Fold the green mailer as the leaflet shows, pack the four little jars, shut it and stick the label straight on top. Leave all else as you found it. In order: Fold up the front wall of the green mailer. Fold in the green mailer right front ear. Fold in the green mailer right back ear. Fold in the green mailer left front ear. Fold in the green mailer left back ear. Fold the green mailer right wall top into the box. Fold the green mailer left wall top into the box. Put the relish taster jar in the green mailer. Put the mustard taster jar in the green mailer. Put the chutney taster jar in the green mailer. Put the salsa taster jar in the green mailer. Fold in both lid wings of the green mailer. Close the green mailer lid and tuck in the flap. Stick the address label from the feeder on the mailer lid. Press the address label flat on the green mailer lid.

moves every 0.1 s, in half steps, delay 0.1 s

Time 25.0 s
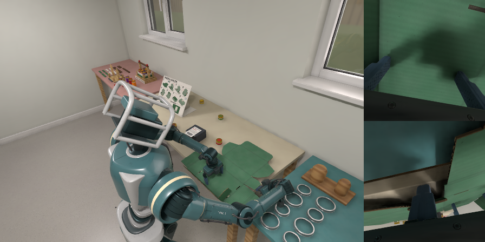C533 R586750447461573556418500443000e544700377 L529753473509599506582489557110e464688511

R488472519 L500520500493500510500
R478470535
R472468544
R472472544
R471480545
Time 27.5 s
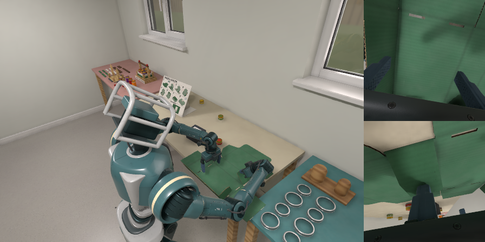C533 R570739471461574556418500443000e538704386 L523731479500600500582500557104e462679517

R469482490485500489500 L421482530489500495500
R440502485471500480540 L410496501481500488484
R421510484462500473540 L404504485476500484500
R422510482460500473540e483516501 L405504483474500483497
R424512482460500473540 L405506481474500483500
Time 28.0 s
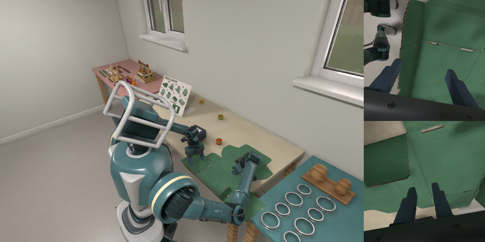C533 R558736467474589539417501444031e537707382 L501728482510599487582499557071e437679530

R425512485460500475540e494498519 L405506481474500483500
R428512484462498475540e508484521 L407506483474502483500
R433514485464498476540e516476524 L412508485475502486497
R450524486472500483540e515478519 L432518489481500488500
R467532492482500490539e511482512 L455532496488500492500
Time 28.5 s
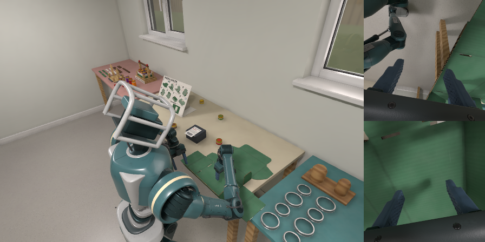C533 R539740464497600506418501443076e537705387 L477730477524591465582500557068e401674531

R483552495491500495500e509488499 L474560504
R494568498e504498495 L484578510497500501500
R499558497 L491558508
R498536499 L497522503500500500500
R498522499500500500500
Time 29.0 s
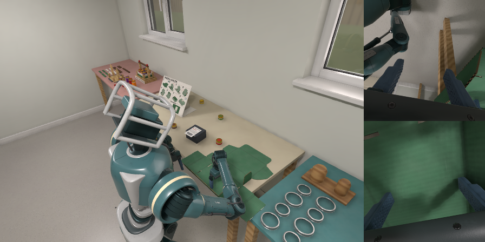C533 R536753463500600500418500443110e538704387 L472743478526588461582500557068e392673529

R500520500
R500522500
hold
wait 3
L503500503
hold
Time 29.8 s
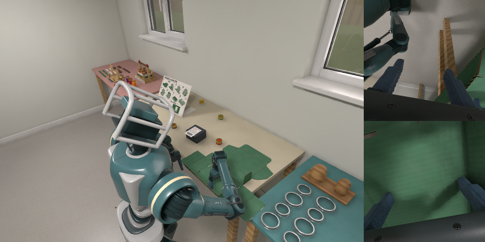C533 R536753463500600500418500443110e538704388 L471743478526589462582500557068e392673529

L503500503
hold
hold
L529500520500496500500
L555498538500494500500
L570496543
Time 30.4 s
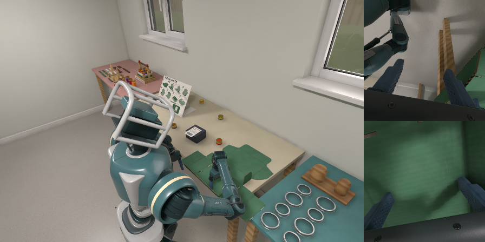C533 R536753463500600500418500443110e538704388 L473743480527589462582500557068e393674529

L572494537
L576498520
L577500501
L571500474
L562500457500498500487
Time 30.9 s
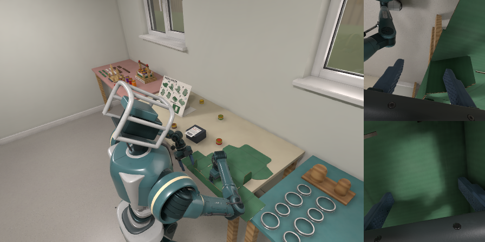C533 R536753463500600500418500443110e538704388 L492742486527589462581500559068e408681531

L552500449
L540502454500500500479
L527500467e537508495
L519500479499500497483
L514502488
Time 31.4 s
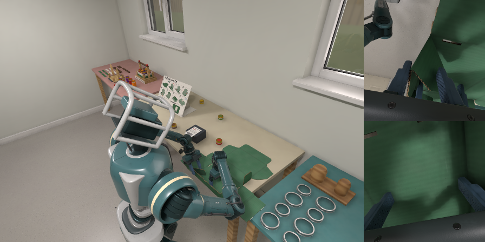C533 R536753463500600500418500443110e538704388 L504742475527589463581500559043e422687529

L511502491500500500482
L508502494
L508502496500500500490
L507502498498500499492
L506502500498500499494
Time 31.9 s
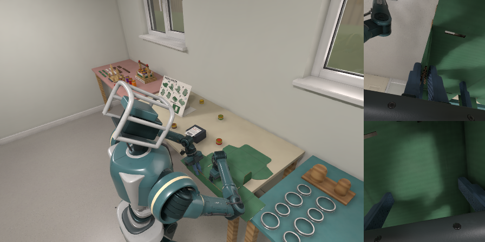C533 R536753463500600500418500443110e538704388 L506742473528589463581500559012e425688528

hold
hold
hold
L504500501499502502510
L502498501499502502514
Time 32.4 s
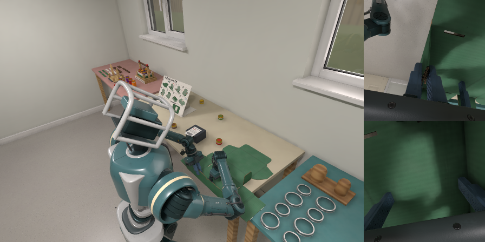C533 R536753463501600500418500443110e538704388 L506742473528589463580500560011e425688528

L501496503
L498490506498500499500
L493462521493500496497
L490436539490500493496
L496440553488500490500
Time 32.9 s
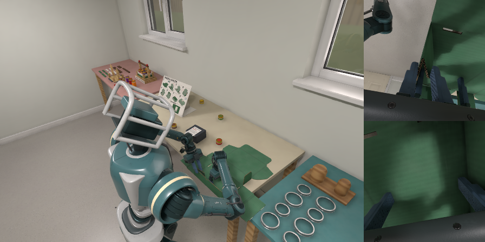C533 R536753463500600500418500443110e538704388 L505736475529587460581500559021e424686529

L507464563486500491495
L522488578484502491500
L532498592484502491494
L536502599483500488500
L535506597485500489500
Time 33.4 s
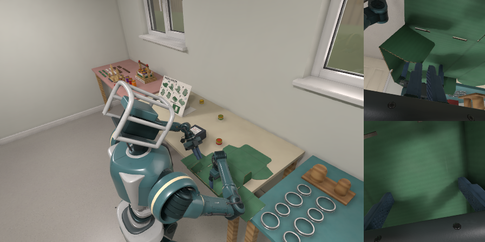C533 R536753463500600500418500443110e538704388 L509729495536578449581500559010e416681531

L530522591490500493500
L527538582496500499497
L524546579
L524546577502500501495
L524548579
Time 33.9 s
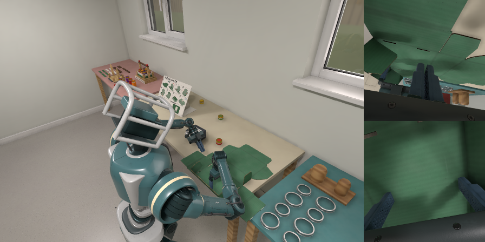C533 R536753463500600500418500443110e538704388 L516736517540573444581501559000e422685529

L523546572
R497520503503496497500 L522540551
R494520505507494492500 L519534527
R496518505510494488500 L519530514
R496516505513496485500 L518530510
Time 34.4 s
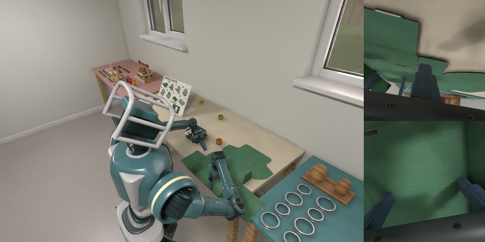C533 R536753463504600502419504442110e538704387 L521746530540573445581500558000e436688526

R496516505514498483500 L518530510
R496516505514498483500 L518530508
R496518505510498488500 L520520496
L523508480
R499520502 L524502472
